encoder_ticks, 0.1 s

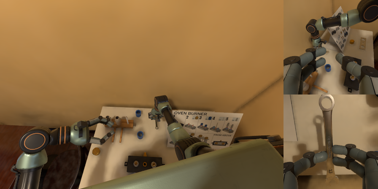R joints 13 -2 67 1 -80 -78, 482 -211 57, 1 5 -100, 20 98 5, 7, tips 0 -14 130, 12 10 131, -12 10 130. L joints -15 21 137 77 -84 29, 331 73 400, 11 -88 -47, -99 -7 -11, 18, tips 0 18 145, 12 -17 146, -12 -17 146. Torso joints 930. Base. Head -13 53. Camera 125 -17 883, 58 -14 -80, -23 -97 0
2197,2028,2813,2061,1142,1156,7,0,-14,130,12,10,131,-12,10,130,1880,2290,3602,2928,1090,2382,18,0,18,145,12,-17,146,-12,-17,146,930,0,0,2048,1897,2651

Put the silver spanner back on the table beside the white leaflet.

2223,2038,2727,2072,1206,1150,0,0,4,116,12,-3,123,-12,-3,123,1877,2293,3604,2930,1093,2381,18,0,18,145,12,-17,146,-12,-16,146,930,0,0,2048,1898,2653
